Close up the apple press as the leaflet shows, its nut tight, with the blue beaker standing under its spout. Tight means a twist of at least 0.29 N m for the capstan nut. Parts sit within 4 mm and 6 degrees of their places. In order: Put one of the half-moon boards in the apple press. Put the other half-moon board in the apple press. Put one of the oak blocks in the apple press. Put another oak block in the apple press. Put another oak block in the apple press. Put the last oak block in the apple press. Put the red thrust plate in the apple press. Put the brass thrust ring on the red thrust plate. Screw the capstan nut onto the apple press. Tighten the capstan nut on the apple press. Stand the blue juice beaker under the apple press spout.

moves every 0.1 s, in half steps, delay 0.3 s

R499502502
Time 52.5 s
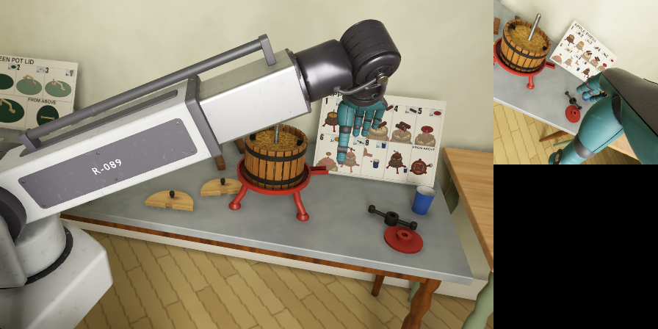C532 R547589411500600500536500593093t515490622i521603619m504605623r487605619l472601598e517549381

hold
Ri501500500r500493502l500498501
R502502501i502500500m501500500r500464501l501481507
Ri502500500m502500500r501442485l504457503
Rm502500500r503439464l509440482
Rr504461462l509451468
Rr503484472l507474470
Rr501497489l503492483
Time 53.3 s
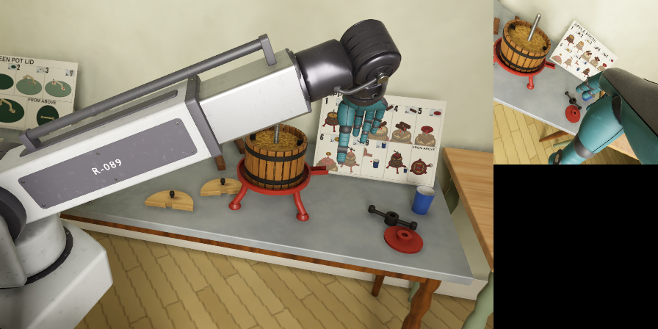C532 R547589411500600500536500593093t515490622i523603619m505605623r487571621l473582605e518549381

Rr500499495
R492508512t500504500i500497501m500496500r500499497
R480516528498500499500t500507500i500494502m500493500
R466526550496500500500t500510500i500491503m500490500
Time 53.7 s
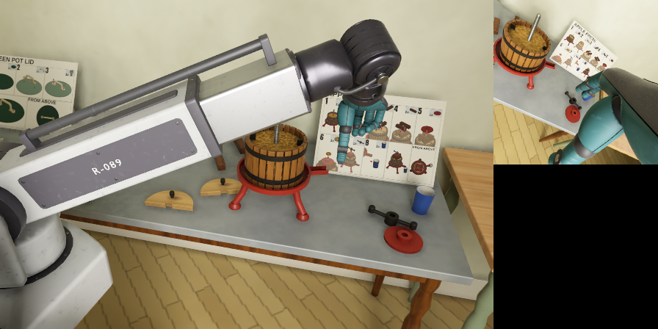C532 R547589411500600500536500593093t515490622i523603619m506605623r491532581l481533573e518549381

R454536568496500500500t500511500i500492502m500489500
R447540575494500498500t500511500i500491502m500489500
R445542579493498500500t500511500i500491501m500489500
R446542582494498501500t500510500i500490501m500489500
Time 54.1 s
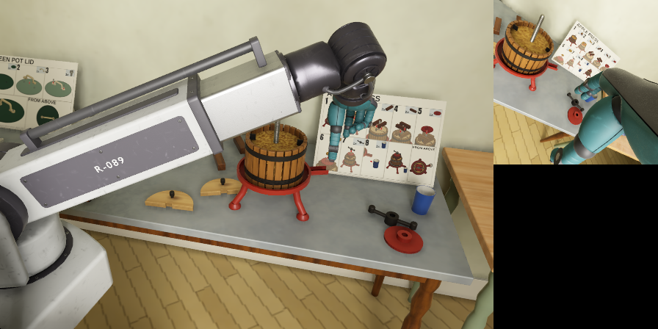C532 R543592416500600498536501593086t515497622i523598621m506598623r491532579l482532571e513551386

R446542582496498500500t500507500i500489500m500489500
R444544581494498498500t500506500i500489500m500489500
R446544582494498498500t500505500i500489500m500489500
R446542582496498500500t500506500i500489500m500495500
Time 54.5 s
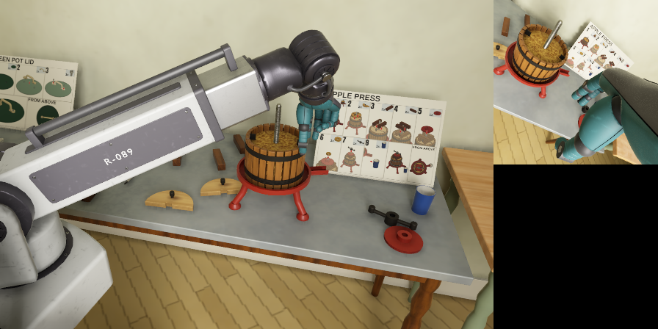C532 R531601433501600493536506593060t515510622i523586623m506585623r491532579l482532571e502558402

R445544579496498500500t500507500i500495500m500495500
R445544579496498500500t500507500i500496500m500497500
R443544578496498500500t500507500
R442544577497496498500t500503499i500495500m500495499r500500498l501500499
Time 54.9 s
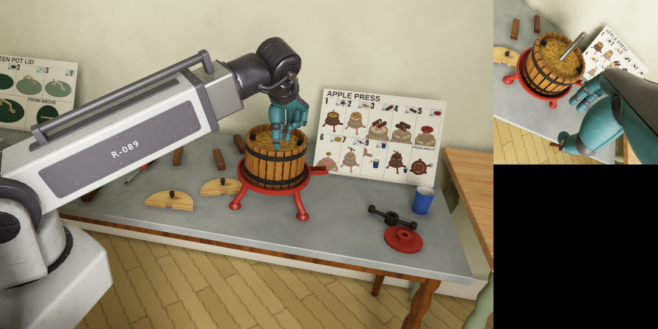C532 R519610451502599488534510593040t515517622i523572623m506572623r491532579l482532571e491565418

R441544574498496496500t501514495i499491498m500491497r500499496l501500497
R441546574498498496500t500501500i501500500m501500500r500500499l500501500
R439548573499498497500t499499501m500503501
R439550573502498497500t499495502
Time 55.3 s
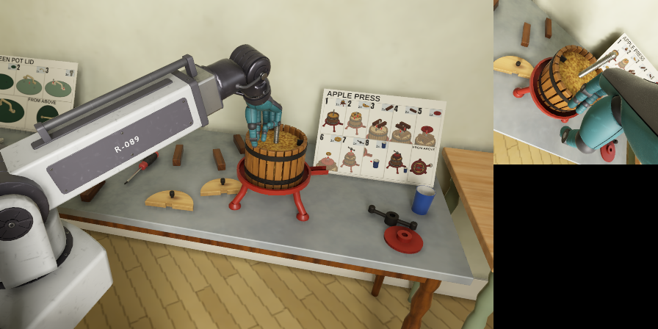C532 R506620467504599484533514594028t515525622i523568623m506568623r491532579l482532571e480572432

R443552571502498497500i500502500
R449556569502498497500m500501500l501500501
R453562570505498496500
R462570568
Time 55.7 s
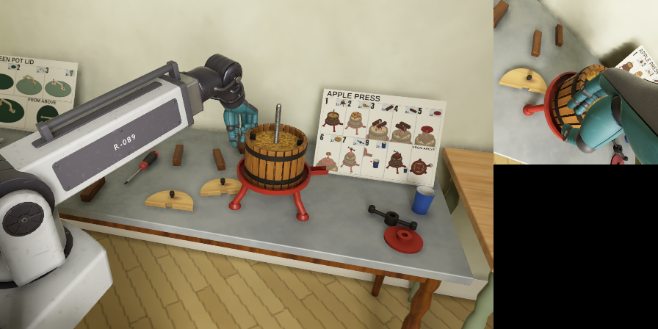C532 R492630483507598483531514594025t515527622i524567623m506568623r491532578l481533570e468581446

R471576564506498499500
R481580564507498500500
R490584560507500500500
R498586556507500500500
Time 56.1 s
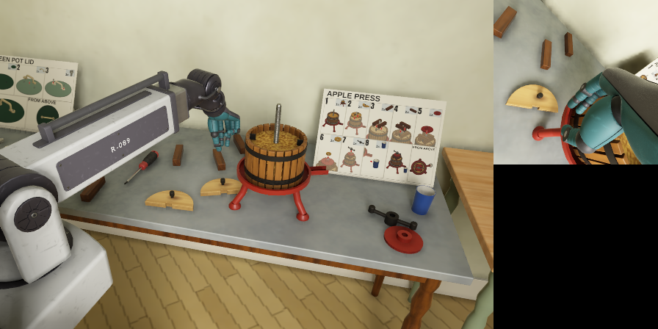C532 R481643499510598484531512594027t515527622i524568623m506569623r491532578l482532570e459592458

R502584549507500500500
R505572537
R508552521504500500500
R505530510
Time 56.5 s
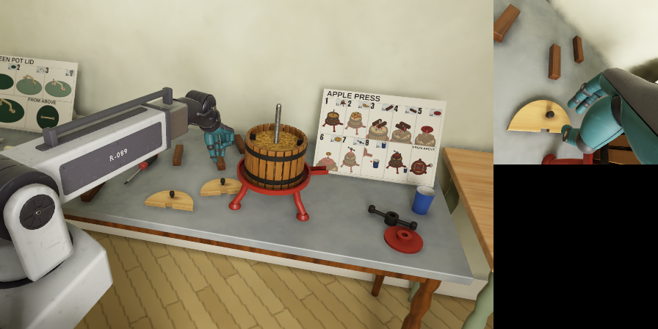C532 R478661512510599489530508595027t515527622i524568623m506569623r491532578l482532570e457607468

R503514502
hold
hold
hold
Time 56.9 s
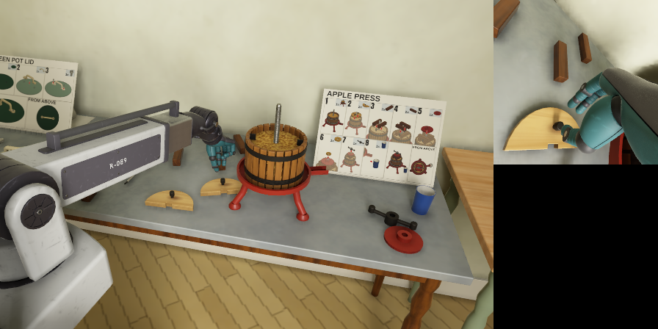C532 R478673518510599491530506595027t515527622i524568623m506569623r491532578l482532570e458617472

hold
hold
R502504501
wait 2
R500506500
R507518497
R513534494
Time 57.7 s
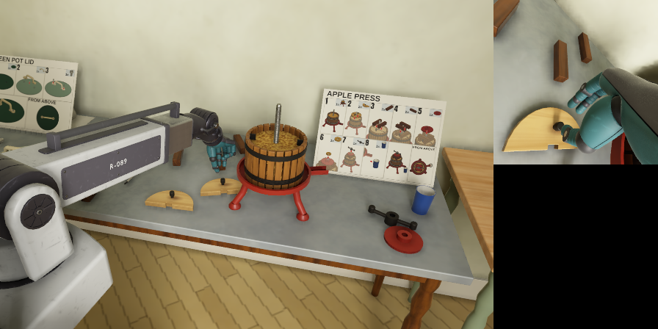C532 R479673518510599491530505595027t515527622i524568623m506569623r491532578l482532570e458617472

R512544493
R510546495
R507542497
R503532499
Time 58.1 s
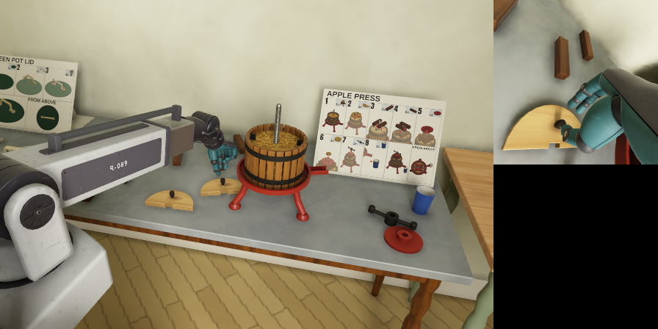C532 R480677517510599491530505595027t515527622i524568623m506569623r491532578l482532570e459620472

R500518500
hold
hold
R500502500t500503500i500498500m500497500
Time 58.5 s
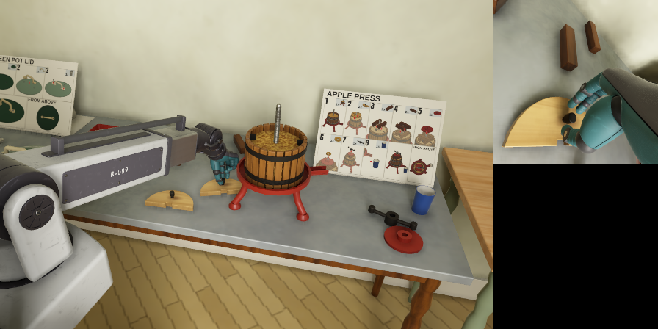C532 R481685516510599491530505595027t515527622i524568623m506569623r491532578l482532570e461627472

Rt500505500i500496500m500495500
Rm500495500
Rt500504500i500496500m500495500
Rt500504500i500496500m500495500
Rt500504500i500496499m500495500
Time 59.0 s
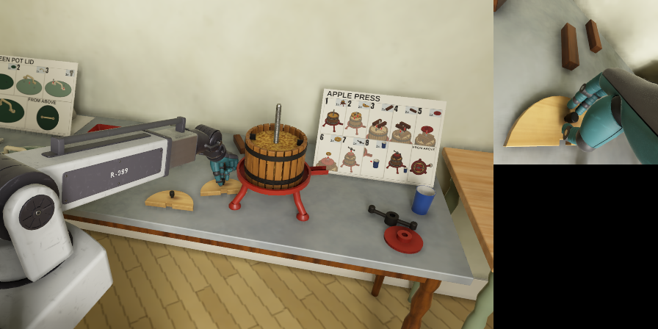C532 R481686516510599491530505595020t515530622i524565623m506565623r491532578l482532570e460628471

Rt500504500i500496499m500495500
Rt500499500m500495500
Ri500500501m500500499
Rm500501499
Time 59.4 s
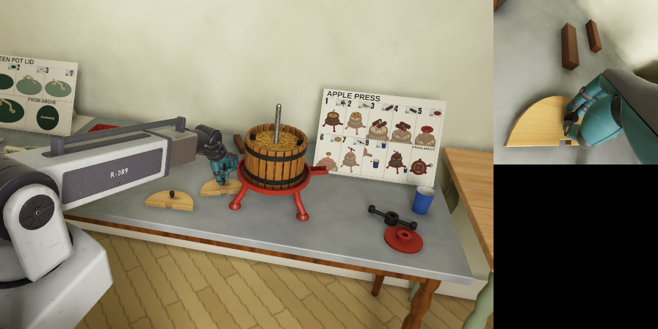C532 R481686516510599491530505595011t515534622i524560622m506559623r491532578l482532570e460628471

hold
Ri500497499
Ri500495499
Ri500498499
Rt500502500i500505501
Rt500507498i499503500m500498499r500499498l501500499
Rt501510497i499500500m500495499r500499496l501499496
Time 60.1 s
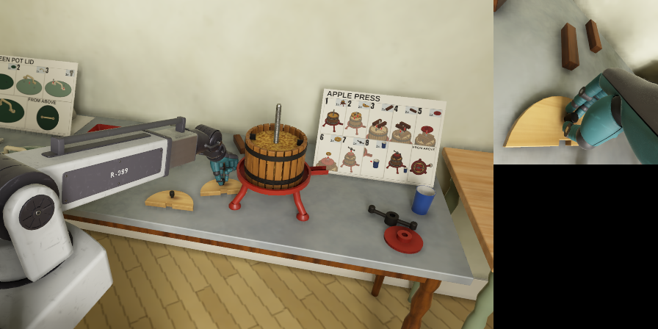C532 R481686516510599491530505595011t515532622i524557622m506560623r491532578l482532570e460628471

hold
R497492501r500499496l502499496
R493476503t500509497i500497499m500494497r500499496l502500496
R486458515t500510497i499496499m499493497r500499496l502500496
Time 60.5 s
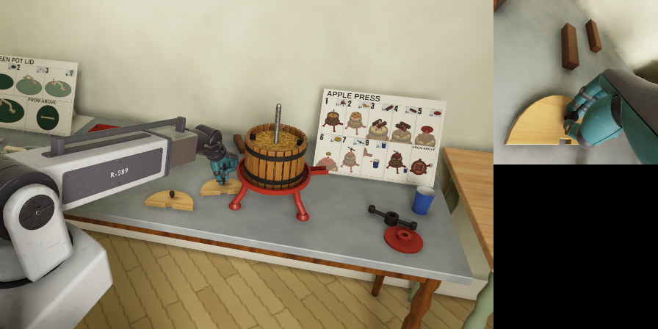C532 R481686516510599491530505595009t515535621i523560622m506559623r491531576l482532568e460628471

R481446530502500501500i499495499r500499496l501499496
R482438550503500502500t500512496m499493497r500499496l500499496
R490436567503502502500t500513495i499494498m500492496r500499496l500499496
R507430571503504502500t500515494i499493498m500491496r500499496
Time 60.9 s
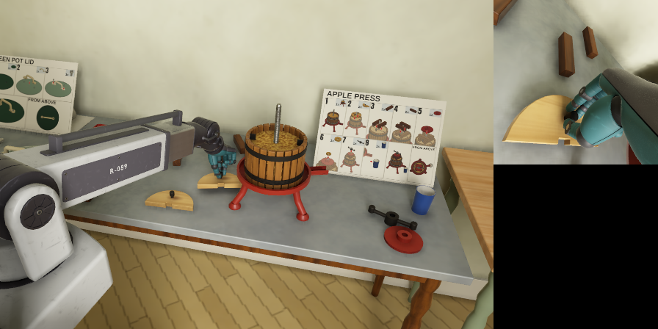C532 R479678519510599492530505595008t516536621i523560622m506559623r492530572l484531563e459623472

R523424564504504500500r500499496l500501498
R537418550504506498500r500500496
R548416533502508497500r500500496
R554416523500508496500
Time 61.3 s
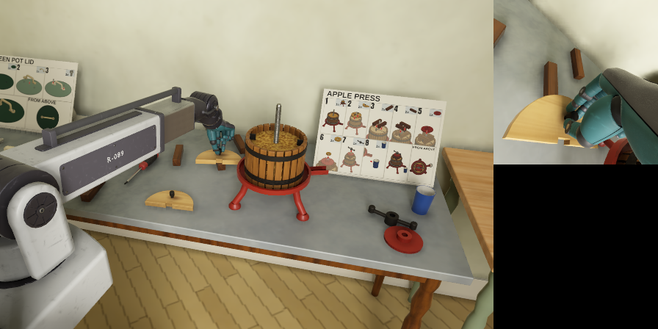C532 R478663533509599494532503595007t516536621i523559622m506558623r492529568l483530558e458611484

R559416516499508494500
R563418509499510494500
R567420500500512496500
R569426489499514497500
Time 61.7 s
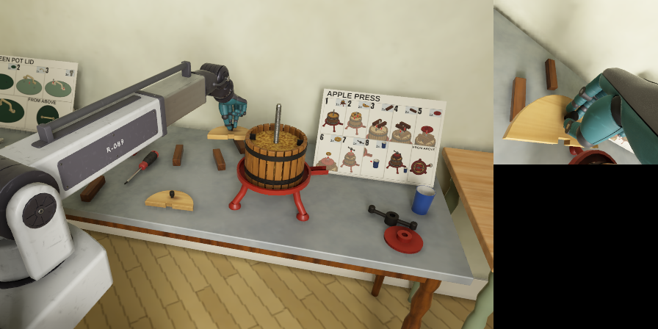C532 R489644540511599494537501593007t516536621i523559622m506558623r492528565l483531557e465596492

R574436473498516499500
R577450454497518501500
R574466436496518502500
R568482427498518503500
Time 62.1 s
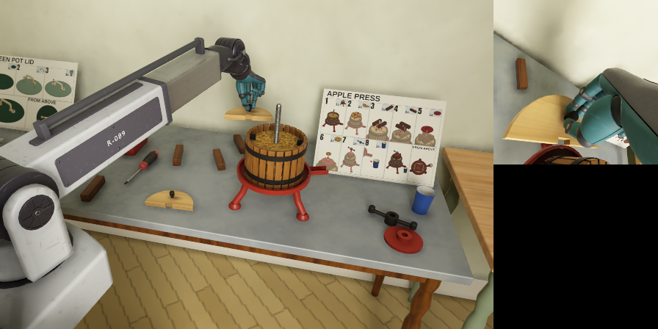C532 R506625538512599492547501588007t516536621i523559622m506558623r492528565l483531557e478578494

R560498424500516504500
R546508435498512503500t499514495r500501498l501500500
R528516456498508503500
R512516477
